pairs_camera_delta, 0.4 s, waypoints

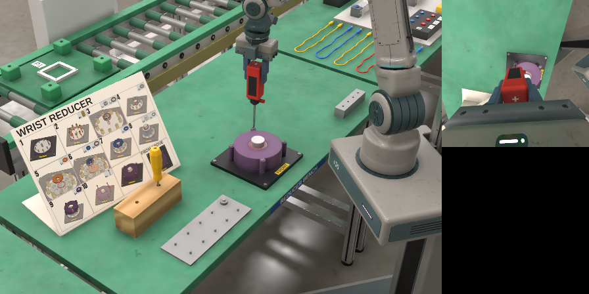R 100 -203 1806, 0 80 59, 89 27 -37, 42. Base. Camera 1152, 0 -81 -59

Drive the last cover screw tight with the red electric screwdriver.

position x=+0 y=+7 z=+5 rotation rx=-0.4 ry=+0.1 rz=-0.2 grip=-10 | base forward=+0 left=+0 turn_left=+0.0
